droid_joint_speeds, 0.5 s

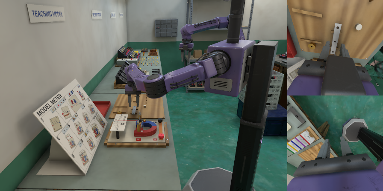R joints 157 51 34 119 -28 -93 -30, 421 -246 244, 0 0 -100, -97 -22 0, 35. L joints 66 56 108 98 -68 -109 17, 517 277 51, 0 0 -100, -85 -53 0, 36. Torso joints 728. Base. Camera -219 1217 558, 54 -77 -35, -82 -57 -2

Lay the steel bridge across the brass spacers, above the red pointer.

[0.00, 0.00, 0.00, 0.00, 0.00, 0.00, 0.00, 0.63, 0.01, -0.01, -0.01, -0.01, 0.00, 0.00, -0.01, 0.62, 0.000, 0.000, 0.000, 0.000]
